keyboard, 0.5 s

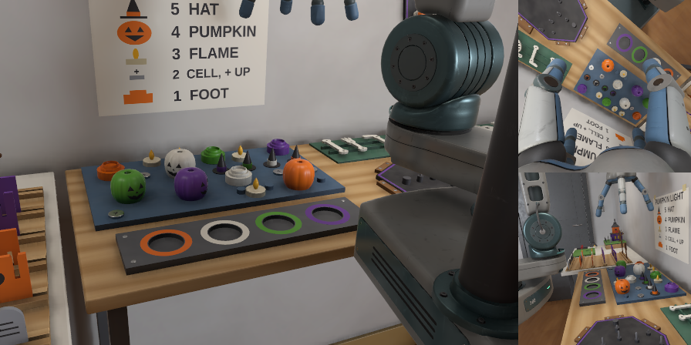R 72 55 855, 0 100 0, -98 0 -21, 160, tips 0 -93 158, 93 0 158, 0 93 158, -93 0 158. Camera 377, 2 38 92, 100 -4 0

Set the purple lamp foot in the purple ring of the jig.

> a3 f7 w10 e2 x26 thumb 0 19 -1 index -18 0 0 middle 0 -18 0 ring 18 0 0
